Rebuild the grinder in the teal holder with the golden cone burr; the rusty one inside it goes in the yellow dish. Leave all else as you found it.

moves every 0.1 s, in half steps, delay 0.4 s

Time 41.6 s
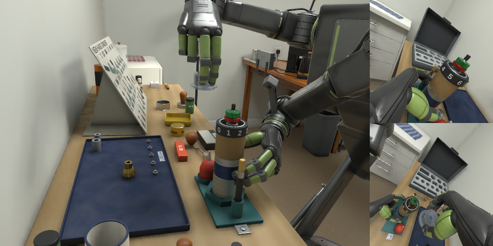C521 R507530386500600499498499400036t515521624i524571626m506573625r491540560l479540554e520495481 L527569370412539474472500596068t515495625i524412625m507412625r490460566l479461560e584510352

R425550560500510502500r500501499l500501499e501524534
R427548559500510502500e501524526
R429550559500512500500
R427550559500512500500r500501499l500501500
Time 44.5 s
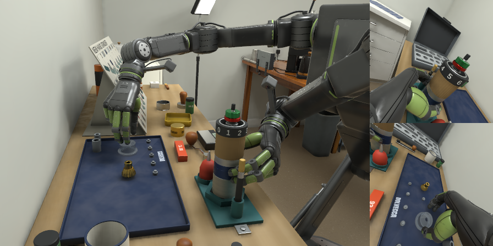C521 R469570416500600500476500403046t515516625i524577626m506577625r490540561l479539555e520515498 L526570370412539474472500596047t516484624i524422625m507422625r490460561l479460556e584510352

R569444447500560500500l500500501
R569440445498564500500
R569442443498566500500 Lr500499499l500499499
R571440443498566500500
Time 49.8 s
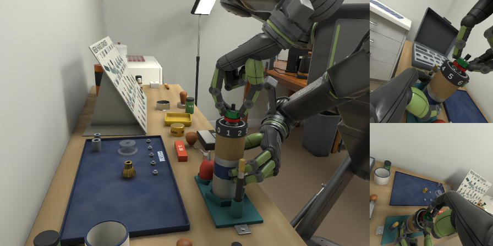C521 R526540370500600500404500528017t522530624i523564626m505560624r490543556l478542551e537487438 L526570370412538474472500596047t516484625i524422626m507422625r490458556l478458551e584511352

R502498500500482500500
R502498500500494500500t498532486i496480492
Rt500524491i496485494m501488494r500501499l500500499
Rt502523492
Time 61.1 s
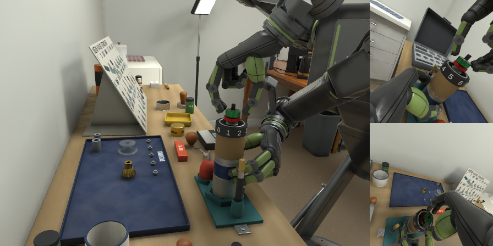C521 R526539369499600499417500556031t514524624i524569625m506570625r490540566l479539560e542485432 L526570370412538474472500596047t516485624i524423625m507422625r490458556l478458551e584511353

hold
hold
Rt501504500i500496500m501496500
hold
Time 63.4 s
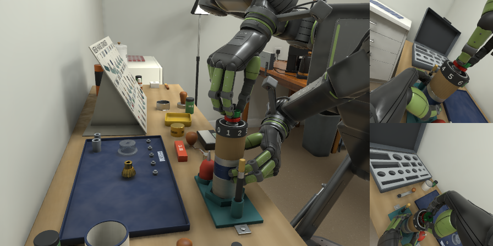C521 R526540370500600500437500423020t515530624i523565625m506564625r490541557l479540553e524488464 L526570370412538474472500596047t516485624i524423625m507422625r490458556l478458551e584511352

R502500502500414500500t501511497e495540488
R502500502502414500500t502513496i499493498m500494498
R504500500502414502500t502515496i499492498
R504500502500408502500t502516495i499491498m500493497e514526434
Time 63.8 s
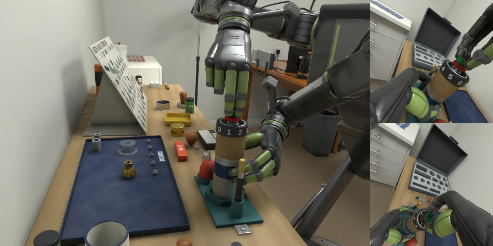C521 R526540370500600499504499400020t514530624i523565625m506564625r490543556l478542551e521496470 L527570370412538474472500596047t516485624i524423625m507422625r490458556l478458551e584511352

R502500502500398500500
R502500502500400500500t501516495
R502500502500412500500
R502502504502422502500
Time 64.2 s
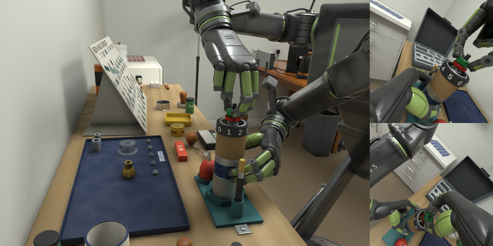C521 R526539370500600500557500418019t515530624i523564625m506564625r490543556l478542551e522503461 L527570370412538474472500596047t515485624i524423625m507422625r490458556l478458551e584510353

R502500504502446502500
hold
R500500504500496504500
hold
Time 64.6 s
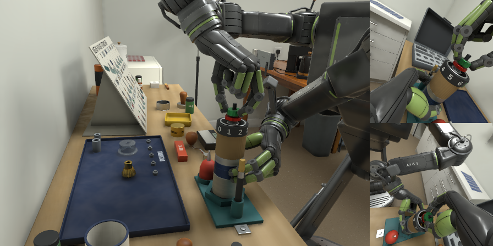C521 R526539370501600499596499471019t514530624i524564625m507563624r490543556l478542551e532502440 L527570370411538474472500596047t515485624i524423625m507422625r490458556l478458551e584510353

R498500502500500502500
hold
R500500502
R500500504
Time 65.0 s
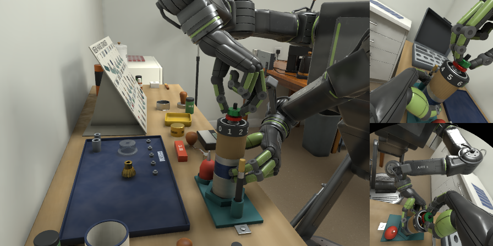C521 R526539370501600499598499481019t514530624i524564625m507563624r490543556l478542551e535502436 L527570370411538474472500596047t515485624i524423625m507422625r490458556l478458551e583510353

hold
Rt502515496i499493498m499494498
R500500502500508502500t501507498i500497499m500497499
R500500502500516502500t500499500i500501500m500501500
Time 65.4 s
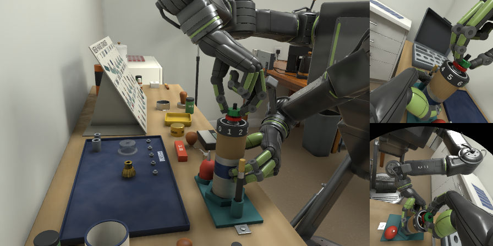C521 R526539370501600499598499482019t514530624i524564625m507563624r490543556l478542551e535501435 L527570370411538474472500596047t515485624i524423625m507422625r490458556l478458551e584510353

R500500502500540502500t500498500i500503500m501503500
R500500502500570500500t501496500i500505500m500505500
R500498502498590500500t501497500e446512602
R502496502498600500500m500502500
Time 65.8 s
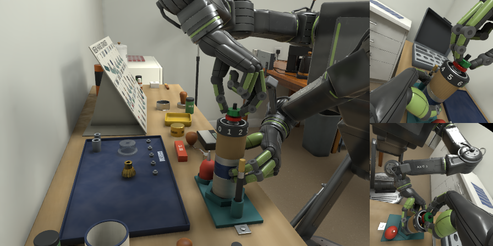C521 R526539370500600499597500476021t514528624i524564625m506564624r490543556l478542551e533502438 L527570370411538474472500596047t515485624i524423625m507422625r490458556l478458551e584510353

R502496502498604500500i500502500m500501500r500498504l500499501
R504500500498598500500r500499503l501498505e481470576
R504494498496592500500m500501501r500498506l500499504
R502494500498588500500r500500504l500499503e501442532
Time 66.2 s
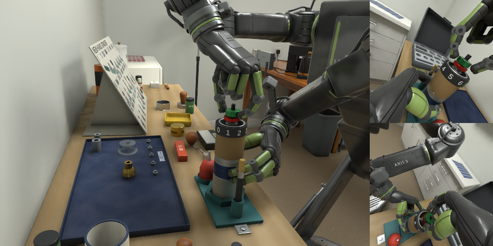C521 R526539370500600500567500425029t514524624i524569625m506569625r490543556l478542551e523504457 L526570370412538474472500596047t515485624i524423625m507422625r490458556l478458551e583510353

R502496500498586500500r500500504l500500502
R502498500498588500500r500500502e509462491
R502496498498592498500r500500502l501500502e507492473
R502496498498596498500
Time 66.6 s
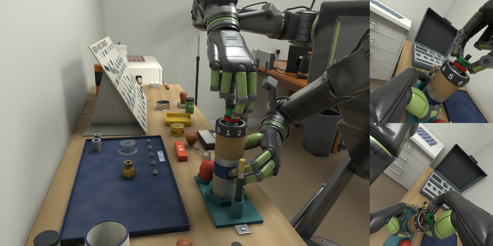C521 R526540370500600500503500400031t514524624i524570625m507570625r490541562l478540555e521495469 L526570370411538474472500596047t515485624i524423625m507422625r490458556l478458551e584510353

R502496498498600498500r500500502l500500502
R500496500500606500500r500499501
R500498500500608500500r500499501l500500501e539480410
R502498500500608500500e547480409
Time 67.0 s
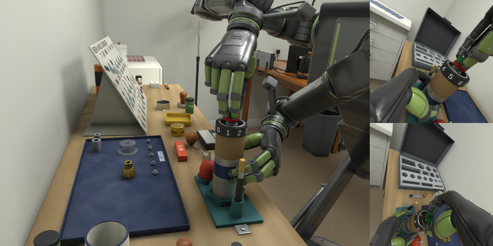C521 R526540370501600500440500420031t514524624i524570625m507570625r490541564l479539558e523490465 L526570370411538474472500596047t515485624i524423625m507422625r490458556l478458551e584510353

R502498500500608500500e553488408
R502498502500608500500
R502498504500608498500 Lt501469492i499517497m498516496
R502500504500598498500
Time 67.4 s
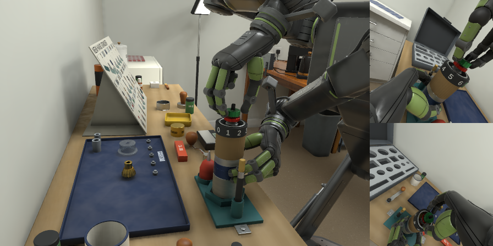C521 R526540369500600499401500485031t514524624i524570625m507570625r490540566l478539559e531485448 L526570370411538474472500596047t515485624i524423625m507422625r490458556l478458551e584510353

R502500502500558500500
hold
R500498504500502500500
hold
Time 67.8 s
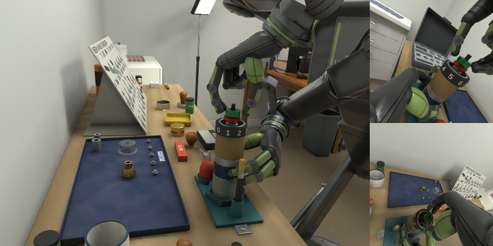C521 R526540369500600499423501564031t514524624i524570625m507570625r490540566l478539559e541489431 L526570370411538474472500596047t516485624i525423626m506422625r490458556l478458551e583510353

hold
Rt501504500i500495500m500495500
hold
Rt501504500i500495500m500494500
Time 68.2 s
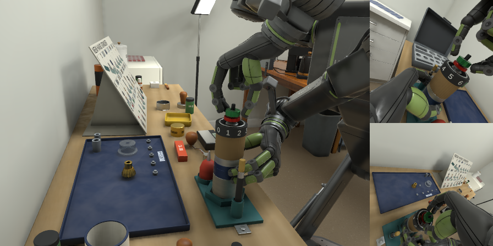C521 R526540369500600499425500566031t514524624i524570625m507570625r490540566l478539559e543490429 L526570370411538474472500596047t516485624i525423626m506422625r490458556l478458551e583510353

Rt500504500i500496500
Rt500501500i500499500m500499499
Rt500505499i499497499m500496498r500500499
R502498502t501512496i499494498m499493497r500500497l501500498
Rt502516495i499492498m499491497
